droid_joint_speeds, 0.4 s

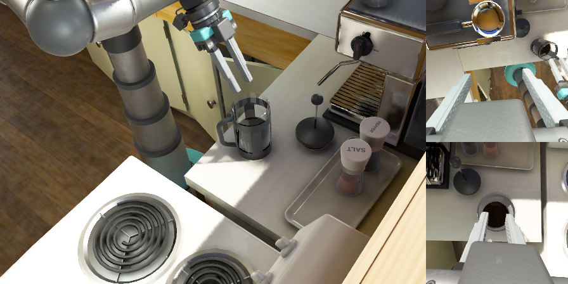R joints 96 18 -106 120 -120 82 -72, 391 15 197, 48 0 -88, -1 -100 0, 27. L joints 134 35 -125 70 125 -97 26, 460 232 430, 0 0 -100, 0 -100 0, 80. Torso joints 404. Camera 848 -451 815, -50 39 -77, 73 67 -13

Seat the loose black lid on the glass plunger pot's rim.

[-0.04, -0.25, 0.08, -0.90, 0.41, -0.48, -1.29, 0.67, 0.00, 0.00, 0.00, 0.00, 0.00, 0.00, 0.00, 0.00, 0.000]
